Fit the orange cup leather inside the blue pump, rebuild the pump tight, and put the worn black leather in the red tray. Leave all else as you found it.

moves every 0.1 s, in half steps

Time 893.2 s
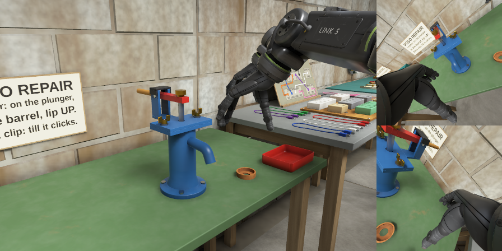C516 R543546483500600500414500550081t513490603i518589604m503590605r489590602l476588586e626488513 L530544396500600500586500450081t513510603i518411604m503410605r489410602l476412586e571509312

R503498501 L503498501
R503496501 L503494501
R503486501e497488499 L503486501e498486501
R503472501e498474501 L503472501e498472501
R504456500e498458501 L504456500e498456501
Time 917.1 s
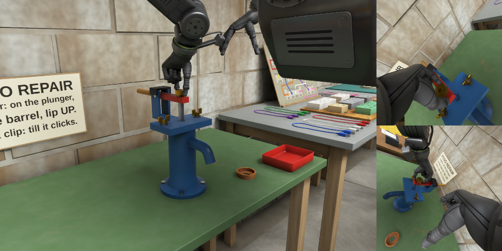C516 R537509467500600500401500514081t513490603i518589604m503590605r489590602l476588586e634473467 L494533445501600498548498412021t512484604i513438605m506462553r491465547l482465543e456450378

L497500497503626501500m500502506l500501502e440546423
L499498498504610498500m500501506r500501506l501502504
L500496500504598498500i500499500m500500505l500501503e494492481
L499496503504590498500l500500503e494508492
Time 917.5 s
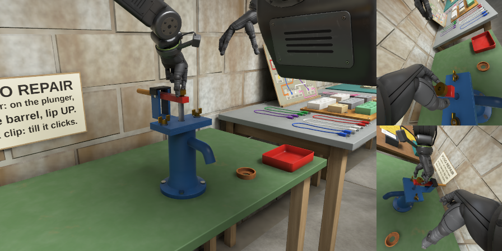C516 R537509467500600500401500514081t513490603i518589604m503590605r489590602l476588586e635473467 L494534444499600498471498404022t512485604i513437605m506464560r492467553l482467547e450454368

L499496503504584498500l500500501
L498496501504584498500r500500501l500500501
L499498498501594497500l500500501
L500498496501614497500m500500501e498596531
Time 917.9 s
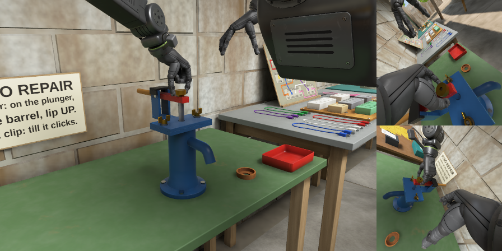C516 R537509467500600500401500514081t513490603i518589604m503590605r489590602l476588586e635473467 L493533445499600499428499430023t512485604i513436605m506464562r492467555l482467549e447464367

L503498497501630497500l501500501
L506498498501640497500e539558584
L506498498500618496500t501495500i500505500
L504498498501572497500
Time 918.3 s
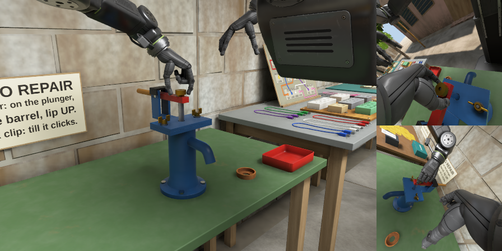C516 R537509468500600500401500514081t513490603i518589604m503590605r489590602l476588586e635473467 L493534445500600500400500498022t512484604i513437605m506464562r492467555l482467550e451475378

Lt500495500i500505500
Lt500499500i500501500
Lt500496499i500505499m500500499
Lt501493498i501508498m500500497r500500498l500500498
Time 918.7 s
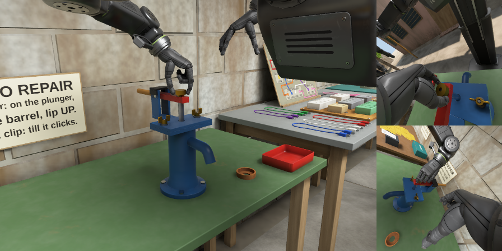C516 R537509467500600500401500514081t513490603i518589604m503590605r489590602l476588586e635473467 L494533445501600500401501512016t513480604i512440605m506464562r492467555l482467550e452476380

L499500498498474501500t500495499i501506499
L499498498498430501500t500495499i501507499m500500497r500500497l500500498e475480454
L498498496501390502500m500500497l500500498
L500498494501366502500t501494499i501507499r500500498
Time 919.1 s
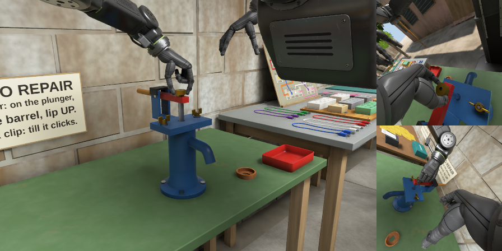C516 R537509468500600500401500514081t513490603i518589604m503590605r489590602l476588586e635474467 L493534445499600499401499489014t512479604i513442605m506463559r492467553l482467547e449473375

L500496494502370499500t502492499i501509498m500500497r500500498l500499498e480426441
L503496497503386497500t502491498i501510497r500500498
L503498497503402497500t502490498i501512497m500500497r500500498l500499498
L503498497503410497500t502488497i502513497r500499498e527412508
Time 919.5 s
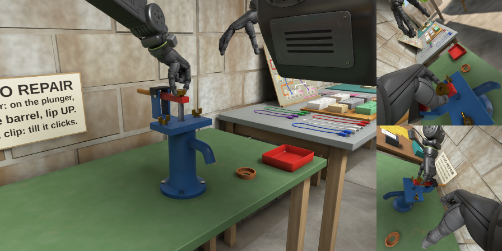C516 R537509467500600500401500514081t513490603i518589604m503590605r489590602l476588586e635473467 L493534445499600499433498425013t513478604i513442605m506463556r492467550l482466545e448459368

L502498495502416499500t502487496i502514496m500499498l500499498
L502498495501418497500r500499498
L501498497502416499500t502488497e500518511
L500498500502400499500
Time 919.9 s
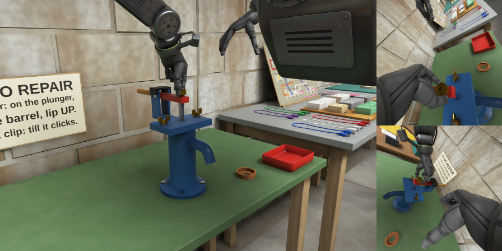C516 R537509468500600500401500514081t513490603i518589604m503590605r489590602l476588586e635473467 L493534445500600499483499401013t512478604i513443605m506462553r492466548l482465543e449454368

L502496499503380501500e519524553
L502496499503366501500t502487497r500499499e535516574
L504496498503360501500e568480597
L504498498501358502500e601444610
